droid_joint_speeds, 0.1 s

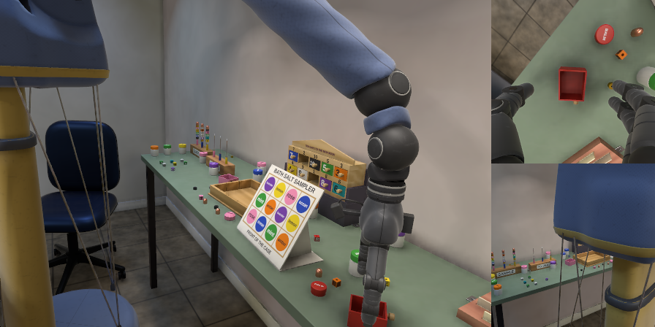R joints 84 94 -139 56 -41 27 40, 215 -1126 72, 0 0 -100, 91 42 0, 127, tips 0 -76 177, 15 73 178, -15 73 178. Torso joints 917. Base. Camera -338 -1343 442, 68 68 -26, 72 -70 4

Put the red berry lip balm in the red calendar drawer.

[0.01, 0.08, 0.12, 0.13, -0.09, -0.14, -0.12, 0.27, 0.000, 0.023, -0.003, 0.000, -0.044, -0.004, 0.000, -0.047, -0.003, 0.000, 0.000, 0.000, 0.00]
